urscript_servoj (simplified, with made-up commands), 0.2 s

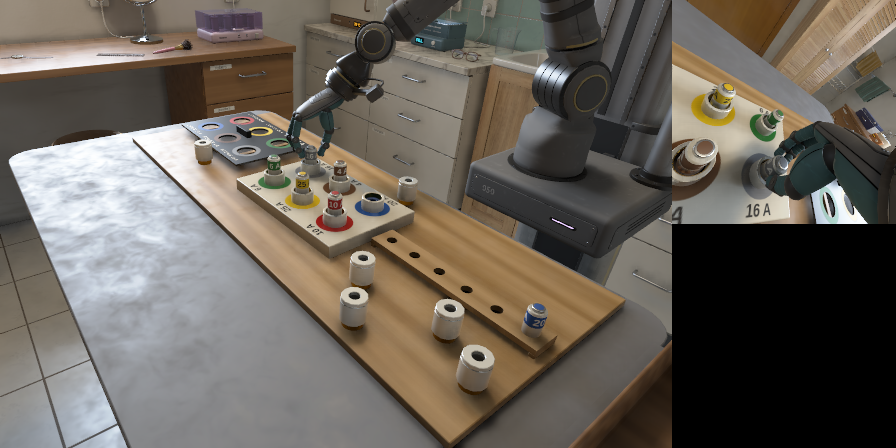R joints 23 17 -12 114 24 13 -23, 461 -246 75, 1 1 -100, 85 -52 0, 22, tips 11 23 104, 20 58 105, 5 57 104. Torso joints 498. Base. Camera 938 408 408, -55 -66 -52, -78 62 4
servoj([0.4062, 0.2964, -0.2056, 1.9949, 0.4160, 0.2254, -0.4038])
rq_move(186)
set_thumb([0.011, 0.023, 0.104])
set_index([0.020, 0.058, 0.105])
set_middle([0.005, 0.057, 0.104])
set_torso([0.498])
set_base([0.000, 0.000, 0.0000])

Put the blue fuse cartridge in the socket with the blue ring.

servoj([0.4052, 0.2963, -0.2064, 1.9944, 0.4153, 0.2258, -0.4031])
rq_move(160)
set_thumb([0.012, 0.018, 0.104])
set_index([0.020, 0.061, 0.105])
set_middle([0.005, 0.061, 0.105])
set_base([0.000, 0.000, -0.0001])
